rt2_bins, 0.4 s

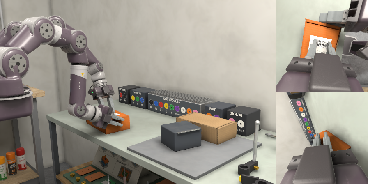R 523 -103 52, 90 1 -43, -43 0 -90, 14. L 516 -12 82, 1 -46 -89, -100 -1 -1, 36. Base. Camera -153 -1247 464, 55 81 -21, 82 -57 -3

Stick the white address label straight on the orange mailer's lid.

0 128 123 132 128 128 128 217 128 118 147 128 128 128 158 128 128 128
